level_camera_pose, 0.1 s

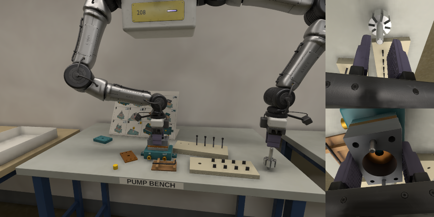R -22 298 736, 0 100 -1, 15 1 99, 58. L 419 264 614, 0 100 0, -41 0 -91, 28. Base. Camera 1240, 0 21 98, 100 1 0
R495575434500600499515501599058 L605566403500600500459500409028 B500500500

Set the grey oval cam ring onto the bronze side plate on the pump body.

R495574434500600499515501599048
